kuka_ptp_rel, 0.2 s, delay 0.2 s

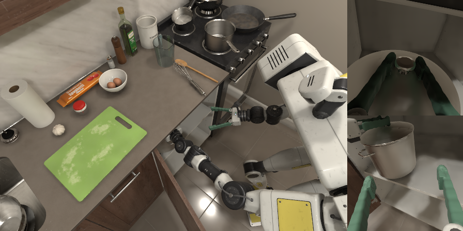R joints -18 7 -10 134 25 -9 1, 379 -348 559, 92 -22 -33, -24 -97 0, 124. L joints 84 -18 -81 40 6 3 48, 686 -350 601, 50 -85 -16, -86 -51 0, 38. Torso joints 308. Camera 589 347 1622, 1 -57 -82, -100 6 -5

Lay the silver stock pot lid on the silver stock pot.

R: PTP_REL {A1 0.06, A2 0.03, A3 0.04, A4 -0.04, A5 -0.02, A6 -0.06, A7 0.07}
L: PTP_REL {A1 0.02, A2 -0.13, A3 0.02, A4 -0.28, A5 -0.03, A6 0.12, A7 0.01}
L: GRIP(76.4)
